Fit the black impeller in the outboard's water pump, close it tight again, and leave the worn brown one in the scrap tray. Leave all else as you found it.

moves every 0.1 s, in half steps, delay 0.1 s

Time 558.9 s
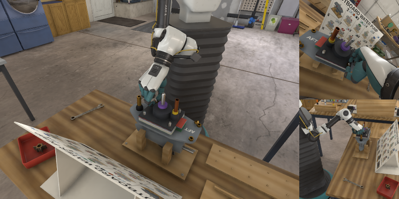C538 R504591367500600500448500414007t517531606i518562607m506543572r490540564l479539557e512573461

Rm500500502
hold
hold
hold
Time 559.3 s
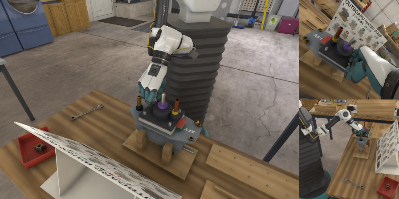C538 R504591366500600500451500413008t517531606i518563608m506543574r490540566l479539559e511573462

R502498501500498500500t500505500i500495500l500500501
R502498501500496500500
Ri501495500
R502496501499506502500t501497500i501495500
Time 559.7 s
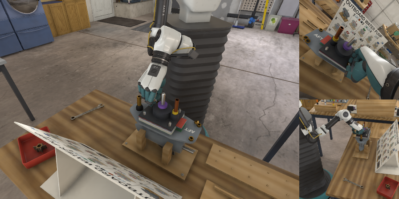C538 R504591366500600500452500412002t517534606i518560608m506543574r490540566l478539560e510573462

R501498503500542500500t501505497i501493496m500500499r500501499l501500499
R503498503500578500500t502513493i503487491m500500497r500500497l501500497
R505498504500604500500t502519489i504482487
R506498502501604503500t501514492i503486491r500500498
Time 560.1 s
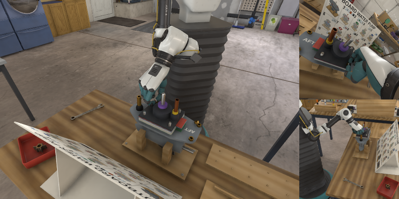C538 R504591367500600500421500438002t518534606i519558608m506543571r490540563l479539557e520573457

R504498499499572502500t500504498i500494497m500500501r500500501l500500501
R504498499500528500500t500498500i500501500m500500502l500500502
R502498501500468500500t500495502i500503500r500500502
R500498500501424498500t500495501
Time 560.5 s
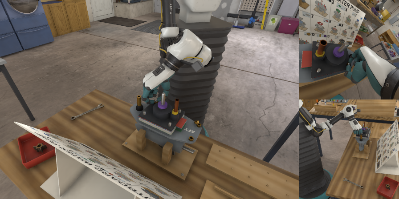C538 R505591367500600500409500459004t518532606i518560608m506543573r490540564l479539559e524571452

R497496501500398500500t500499500i500502500
R500494500500398500500t500506500i501495500m500500501r500500501l500500501
R502496501497426501500t500505500
R502496501498462499500t499504500i500494500
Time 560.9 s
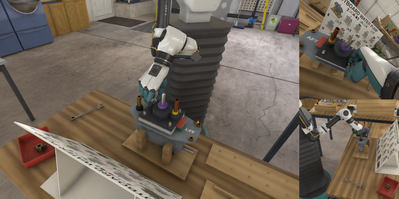C538 R504590366500600500449500414003t518533607i519558609m506543574r491540566l479539560e512573461

Rt500502498i500496497
R504498501500508500500t501510494i502489492m500500498r500501498l500500498
R503500503500542500500t502518489i504483487m500500497r500500497
R503498503500580500500t502519488i504481486m500500497l501500497
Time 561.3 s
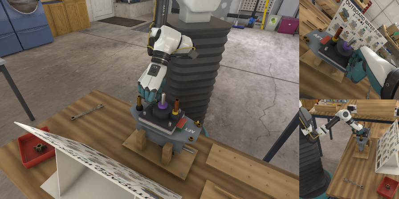C538 R504591366500600500446500416002t517534606i518558608m506543572r491540564l479539558e512574461

R505498504500604500500t503521488i504480486m500500497r500500497
R506498502500606500500t503516492i503484491
R506498502499572502500t502505498i501495498m500500501r500500501l500500501
R504498501501528503500t501498500i499501500
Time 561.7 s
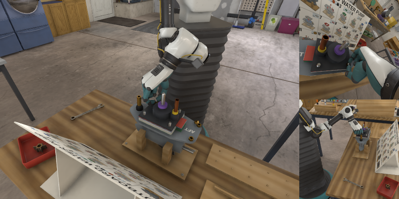C538 R504590367500600499407500463001t516534606i519558608m506543570r491540562l479539557e525571452

R503498499502470501500t501496500i499504500l499500501
R501500498501424498500t501494501i499505499
R498498499500398500500t500498500i500503500
R497494501497396501500t501505500i501495500m500500503r499500503l501500502
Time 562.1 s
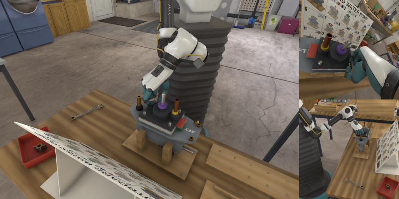C538 R505591366500600501421501439007t517530607i518562608m506543571r491540563l478539558e522572454

R499494502497428501500t501505500i500495500
R502496501498462499500t501504500i500494500
Rt501502498i501496498
R504498501500508500500t501509494i502489493m500501498r500501498l500500498
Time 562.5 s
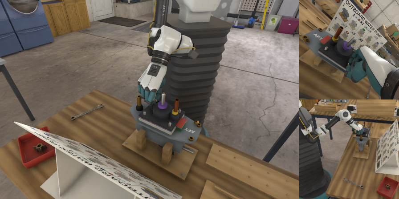C538 R504591366500600500453500412002t517534607i518558609m506543574r490540566l479539560e510573462

R504498501500542500500t502517490i504483488m500500497r500500497
R503498503500578500500t502519489i504481487m500500497l501500497
R505496504500602500500t502520488i505480486m500500497r500500497
R506496502500606500500t501516492i503484490
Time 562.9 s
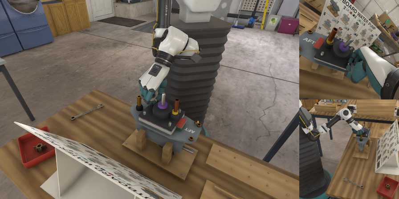C538 R504591367500600500422500437001t518534606i518558609m506543570r490540563l479539557e520573457

R506496502500576500500t500505498i501494497m500500501r500500501l500500501
R504498499500530500500t500498500i500501500
R503498499500470500500t501496499i499503499
R500498500500424500500t501495501i499504499
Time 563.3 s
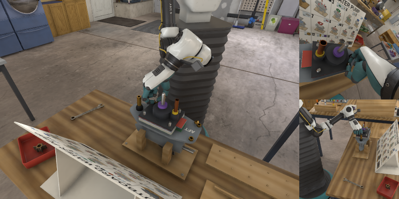C538 R505591367500600500409500459004t518533606i518560609m506543571r490540564l479539557e524571452

R497496501499398502500t500497500
R497496501497398501500t500504501i501495500m500500503r500500502l500500502
R500496500498428499500t500505500i501495500
R502496501500464500500i501495500
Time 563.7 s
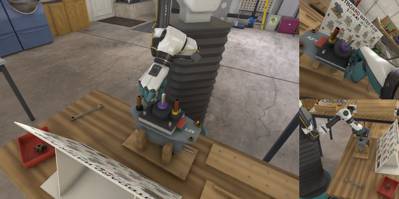C538 R504591366500600500449500414003t518533607i518559609m506543573r490540565l479539559e511573461

Rt500502498i501496498
R504498499500506500500t501510494i502489493m500500498r500501498l500500498
R504498501500542500500t502517490i503483488m500500497r500500497l501500497
R503498503500578500500t503519489i504481487m500500497r500500497
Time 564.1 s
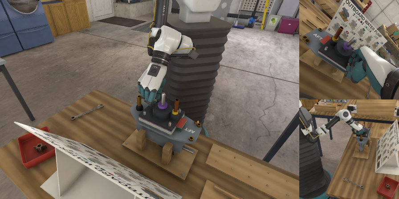C538 R504591366500600500446500416002t517534606i519558608m506543572r490540564l479539558e512573461

R505498504500604500500t503520488i504480486m500500497r500500497l501501497
R506498502500606500500t503516492i503485491l500500498
R506498502499574502500t501505497i501495497m500500501r500500501l500500501
R504498501499530502500t501499500i501502500
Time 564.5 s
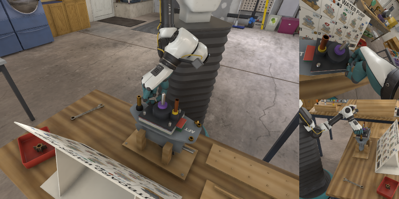C538 R504591367500600500407500463001t515534606i518557608m507543570r490540562l479540555e524571451

R502498501500470500500t501496500i500504500
R500498500500424500500t501495501i500505500
R498496499500398500500t501497500
R500496500500398500500t501500500i500503500m500500501r500500501l500500501
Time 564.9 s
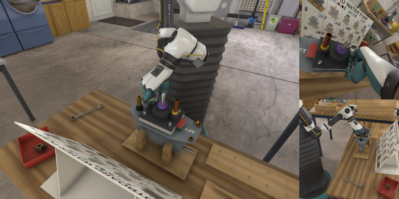C538 R504591366500600500427500432008t517530606i519562608m507543571r490540563l479540557e519573458

R502494501498430499500i499501500m500500502r500500502
R502496501498466499500m500500502l500500502
R504496501m500500502r500500502
hold
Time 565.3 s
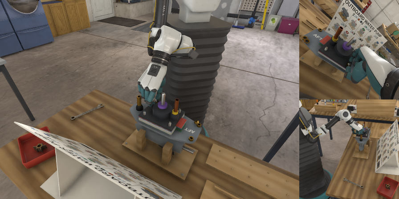C538 R504591366500600500452500412008t517531606i518564608m507543573r490540565l478539559e510573462

hold
hold
R500498500500498500500t500505500i500495500
R500500500
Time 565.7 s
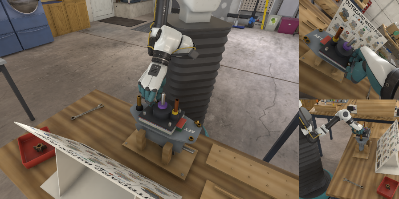C538 R504591366500600500452500412006t517532606i518562608m507543574r490540566l478540559e510573462

Ri501495500
R502498501499508502500t501497500i501494500
R502500501500540500500t501501498i501496497
R503500503500578500500t500502498m500500499r500500498l501500499
